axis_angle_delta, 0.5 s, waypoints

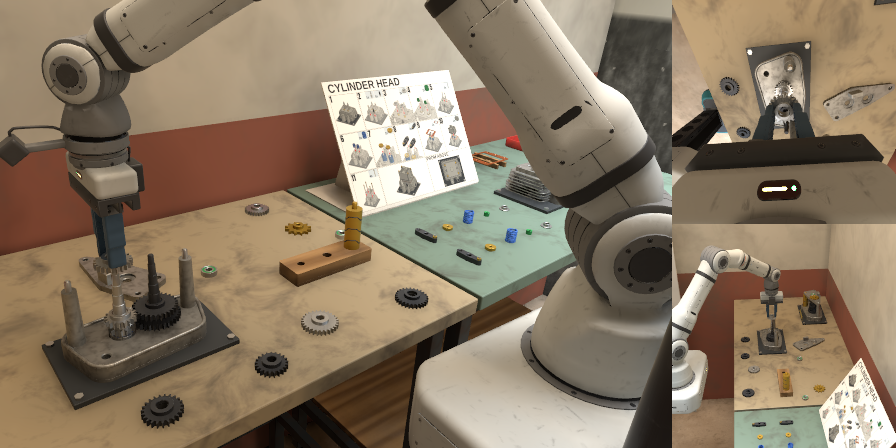R 473 432 154, 0 0 -100, 100 7 0, 26. Base. Camera -183 575 496, 73 -54 -42, -58 -81 6

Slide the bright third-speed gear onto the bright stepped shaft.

position: 0.0 0.0 -2.3; gripper: 1.6
base: 0.0 0.0 0.0
